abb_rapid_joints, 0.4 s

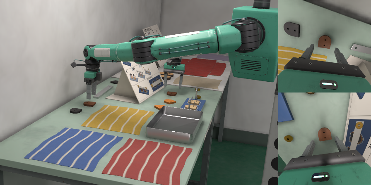R joints 61 51 -79 114 -112 86 -36, 498 -227 52, 0 1 -100, 99 15 1, 71. L joints 77 20 -88 49 -98 79 -138, 774 203 54, 1 0 -100, 21 -98 0, 73. Torso joints 660. Base. Camera -162 1934 614, 36 -90 -26, -92 -38 6
T_ROB_R: MoveAbsJ [61.0,50.7,-79.3,114.5,-111.8,85.9,-35.8], vmax, fine, tool0;
T_ROB_R: g_MoveTo 71.0;
T_ROB_L: MoveAbsJ [76.8,20.0,-88.2,49.5,-98.1,79.4,-137.7], vmax, fine, tool0;
T_ROB_L: g_MoveTo 72.9;
Set_torso [659.9];
Set_base [0.0,0.0,0.0];

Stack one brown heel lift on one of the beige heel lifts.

T_ROB_R: MoveAbsJ [58.7,49.9,-80.5,112.2,-114.3,83.4,-36.6], vmax, fine, tool0;
T_ROB_R: g_MoveTo 65.0;
T_ROB_L: MoveAbsJ [74.5,18.5,-88.3,45.9,-98.2,77.1,-139.2], vmax, fine, tool0;
T_ROB_L: g_MoveTo 65.8;
Set_base [0.0,-0.1,0.0];
